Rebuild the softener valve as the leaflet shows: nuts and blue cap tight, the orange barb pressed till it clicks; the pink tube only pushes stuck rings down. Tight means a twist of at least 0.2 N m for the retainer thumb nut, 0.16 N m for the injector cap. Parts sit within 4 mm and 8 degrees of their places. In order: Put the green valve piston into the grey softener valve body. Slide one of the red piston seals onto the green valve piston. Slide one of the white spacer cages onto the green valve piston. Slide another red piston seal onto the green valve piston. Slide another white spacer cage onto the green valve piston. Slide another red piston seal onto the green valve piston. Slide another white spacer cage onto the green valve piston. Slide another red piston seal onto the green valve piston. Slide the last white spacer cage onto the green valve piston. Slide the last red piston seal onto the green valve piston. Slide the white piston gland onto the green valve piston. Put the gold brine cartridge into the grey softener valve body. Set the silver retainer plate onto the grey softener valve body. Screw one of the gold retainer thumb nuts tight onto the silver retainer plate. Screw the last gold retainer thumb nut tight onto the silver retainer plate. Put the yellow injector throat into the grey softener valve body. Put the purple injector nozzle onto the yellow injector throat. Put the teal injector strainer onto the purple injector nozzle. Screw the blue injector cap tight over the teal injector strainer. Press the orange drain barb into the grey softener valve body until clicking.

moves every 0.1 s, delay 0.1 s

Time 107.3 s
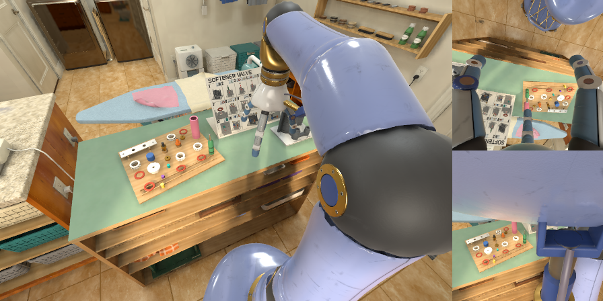C546 R526587350500600501401500486142t500418647i571541647m429541647e532533269

hold
R500497500
R500490500e500491500
R500482500e500482500
R500477500e500478500
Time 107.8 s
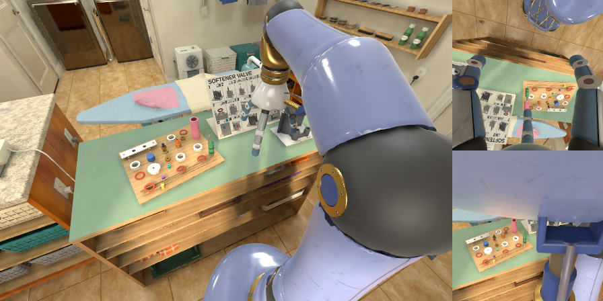C546 R526587350500600501401500486142t500418647i571541647m429541647e532533269

R500475500e500479501
R500477500e500479500
R500482500e500479500
R500490500e500483499
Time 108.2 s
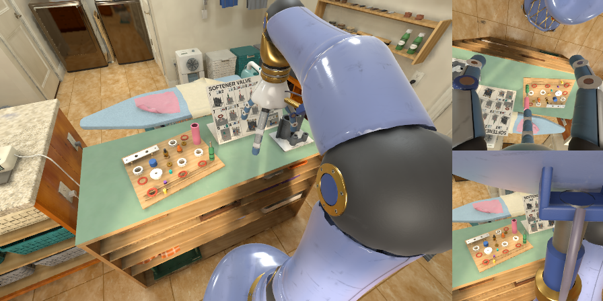C546 R526586351500600501401500486142t500418647i571541647m429541647e532534270

hold
hold
hold
hold
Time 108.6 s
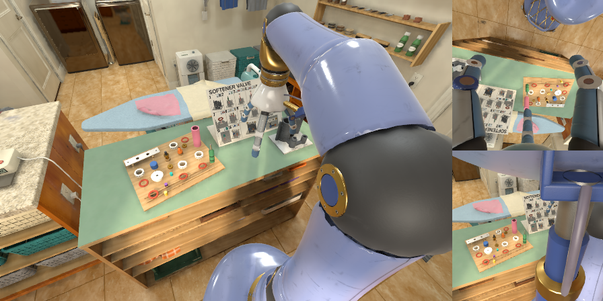C546 R526588350500600501401500486142t500418647i571541647m429541647e532533269

hold
B502499502
B508498506
B515496512
B523494518
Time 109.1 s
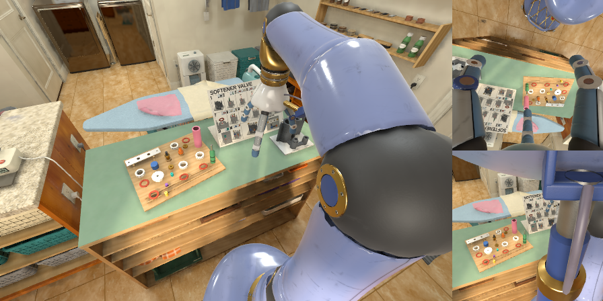C546 R526587351500600501401500486142t500418647i571541647m429541647e532533270

B529492523
B535490527
B539489531
B542489533
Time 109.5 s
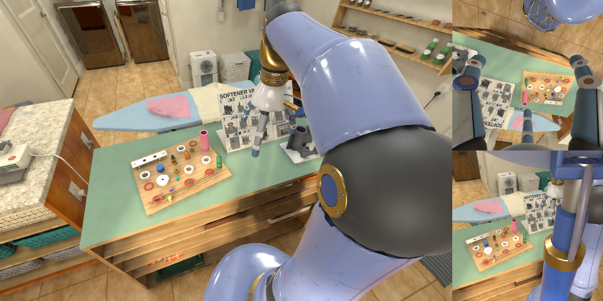C546 R526587351500600501401500486142t500418647i571541647m429541647e532533269

B544489534
B545489535
B543489534
B541489532
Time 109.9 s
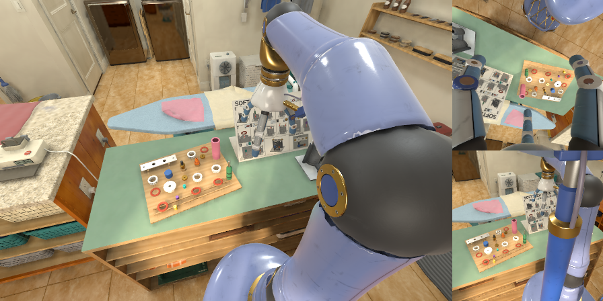C546 R526588350500600501401500486142t500418647i571541647m429541647e532533267

B536490528
B530492523
B524494519
B517495514
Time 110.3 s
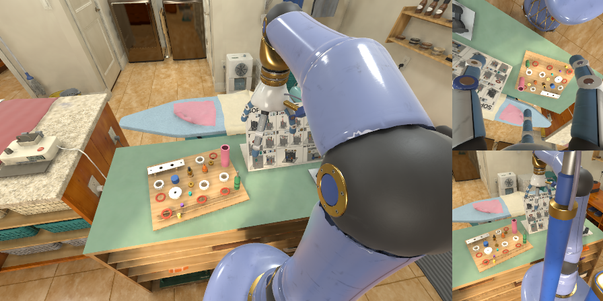C546 R526587350500600501401500486142t500418647i571541647m429541647e532533269

B509497507
hold
hold
hold
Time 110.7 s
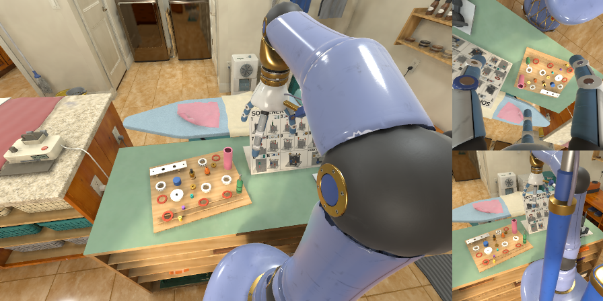C546 R526587351500600501401500486142t500418647i571541647m429541647e532533270

hold
hold
hold
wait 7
R499500502t500503500i498499500m502499500
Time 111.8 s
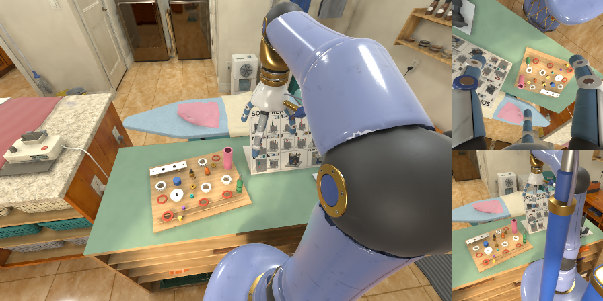C546 R526587351500600501401500486142t500418647i571541647m429541647e532533269

R497503504t500508500i493496500m507496500
R495515506t500512500i490494500m510494500
R493530508t500511500i491495500m509495500
R491544511500501500500t500508500i491495500m509495500
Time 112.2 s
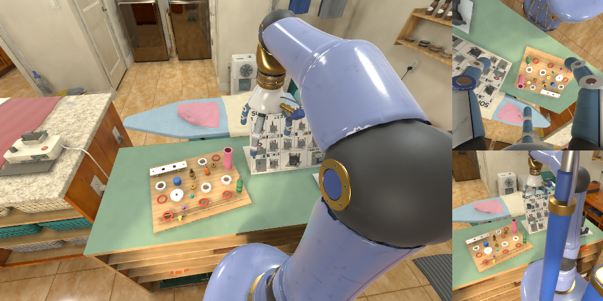C546 R524594353500600500401500486125t500430647i561535647m439535647e534533272

R490552513500502500500t500506500i491495500m509495500
R489556513500503500500t500505500i491495500m509495500
R488558513501503500500t500505500i491495500m509495500
R489557513501502500500t500506500i491495500m509495500
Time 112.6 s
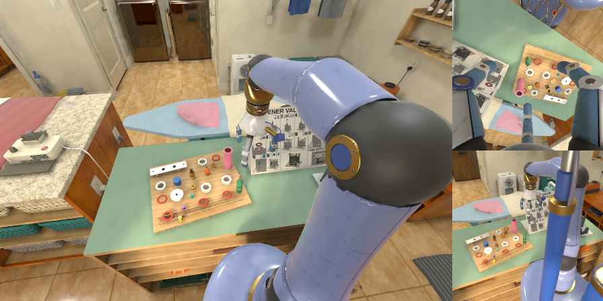C546 R520618359500600500400500490105t500437647i551530647m449530647e539535283

R489558513501502500500t500507500i491494500m509494500
R489557513501502500500t500508500i490494500m510494500
R490554512501502500500t500508500i490494497m510494497
R493545508t500508500i490494493m510494493
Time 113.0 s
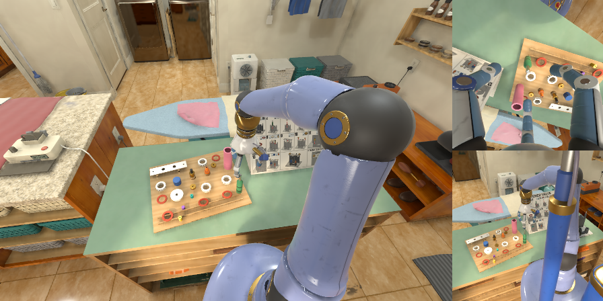C546 R515642365501600499400500493082t500446647i540523647m460523647e543541299

R496535504t500508500i490494489m510494489
R498519501t500509499i490494488m510494488
Rt500511493i490495492m510495492
R500500500t500512489i490495496m510495496
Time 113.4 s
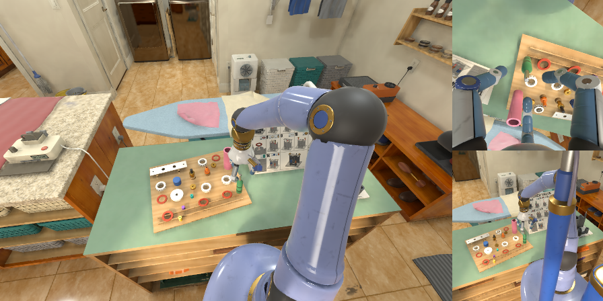C546 R514652366500600500400500493055t500457645i527515634m473516634e543545305

Rt500512487i491495499m509495499
Rt500511491i495497499m505497499
Rt500509496i496497500m504497500
Rt500507499
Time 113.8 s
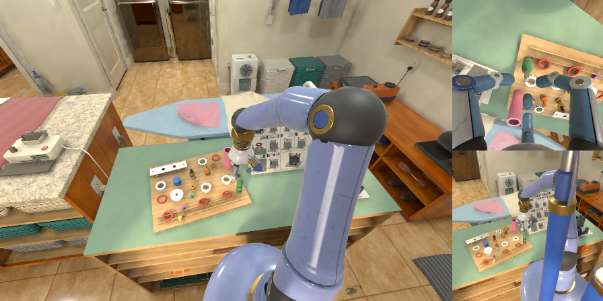C546 R514652366500600500400500493033t500471633i519511633m481511633e543544305

Rt500505500i498499500m502499500
Rt500505500
R500500500t500505500
R501507500500500501500t500504499i496498498m504498498e506503504
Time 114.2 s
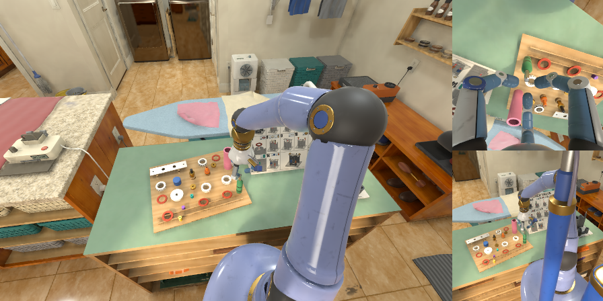C546 R514652366500600500400500493027t500477633i518510633m482510633e543544305

R502514500t500501500i499500500m501500500
R502516500t500501500
R500513500
R500510500i501500500m499500500
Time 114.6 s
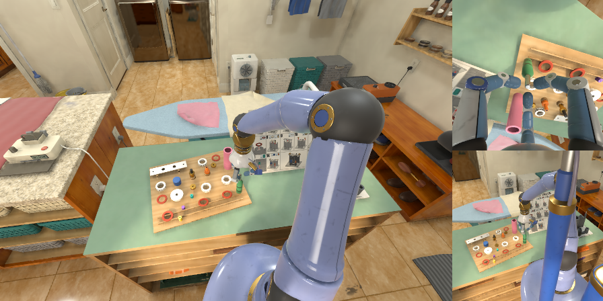C546 R515657366500600500400500493023t500479633i516510633m484510633e545546307

R501507500
R500504500
hold
R500500500
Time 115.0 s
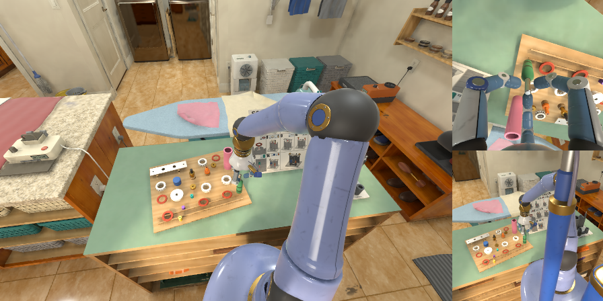C546 R515660366500600500400500494024t500480633i517510632m483510632e545548309

hold
Rt500502500i498499500m502499500
Rt500505500i496498500m504498500
Rt500505500
Rt500505500i496498500m504498500
Rt500504500i496497500m504497500
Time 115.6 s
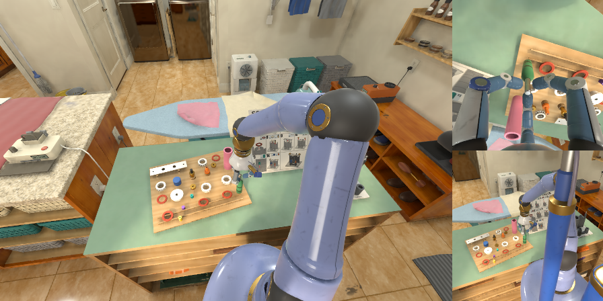C546 R515660366500600500400500494016t500484633i514508632m486508632e545548309

Rt500504500i496497500m504497500
Rt500504500i496497500m504497500
Rt500500499i499500500m504498500
Rt500500499i499500499m501500499
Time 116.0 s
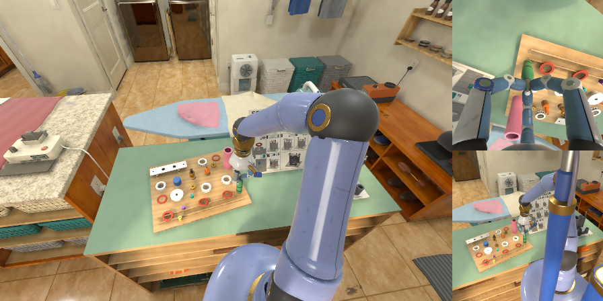C546 R515660366500600500400500494008t500488633i511506633m490505633e545547309

Rt500502498i496498497m503499497
Rt500505497i493496495m505497495
Rt500504498i494497496m504497497
R500499500
R500494500
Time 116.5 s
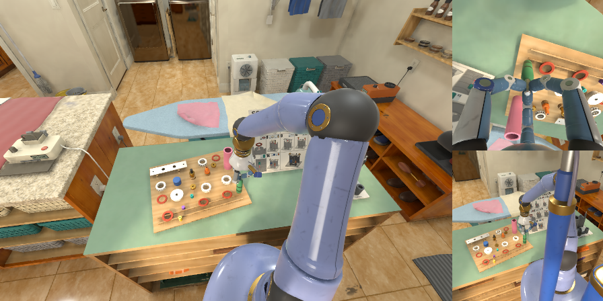C546 R515660366500600500400500494006t500489632i510506632m491505632e545548309

R501489500i496497497
R507481501
R516473502
R531469504500501500500t500504498i495496496m505498497
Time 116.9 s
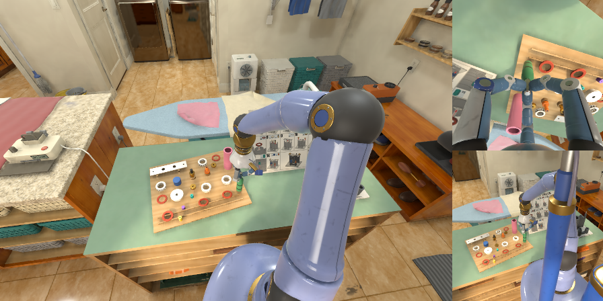C546 R517654366500600500400500493006t500489632i510505632m491505632e546545304

R544468507500503500500i494496496m506497496
R551471508500505500500t500505497i493496495
R555474508499506500500m506497496
R557476508499507500500
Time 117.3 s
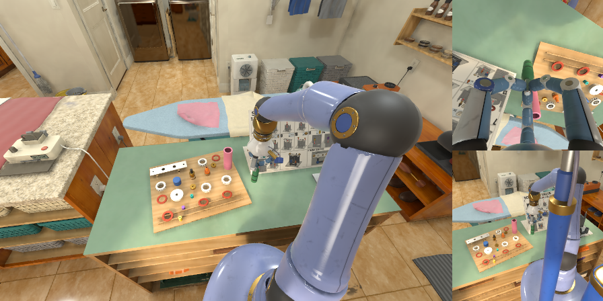C546 R536641369499600501400499499005t500489632i510505632m491505632e551542297

R558475509500508500500
R557476509500509499500
R557476508499509499500
R557477509499509499500
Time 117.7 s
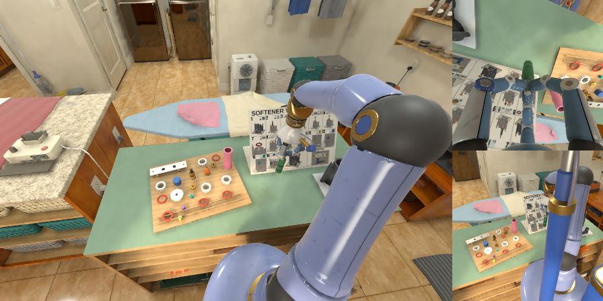C546 R561630373499600500401499511005t500489632i510505632m491505632e557543296

R557477509500510499500
R557478509500509499500
R558479509500508499500
R559483509500508500500e527520514
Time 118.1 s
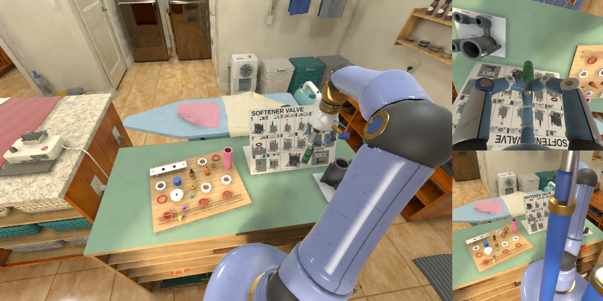C546 R586620376499600500403499524005t500489632i510505632m491505632e565548300

R559486508500507500500
R554493508500505499500
R546500507500504499500
R537508506
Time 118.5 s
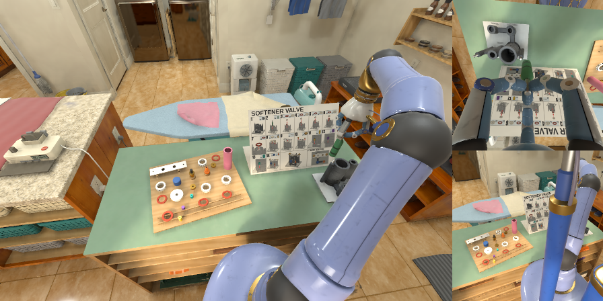C546 R609616379499600500406499533005t500489632i510505632m491505632e576559308

R528516504500501499500
R518523503
R509526502
R503518501
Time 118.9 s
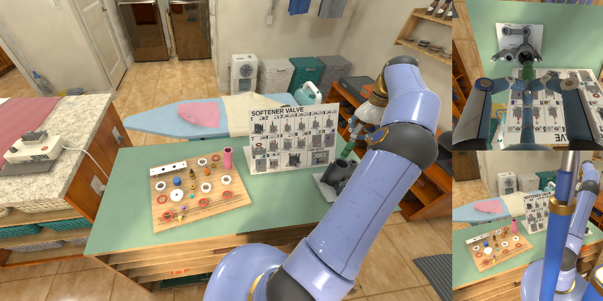C546 R620624381499600499406499534005t500489632i510505632m491505632e581566311

hold
hold
R500499500
R500500499
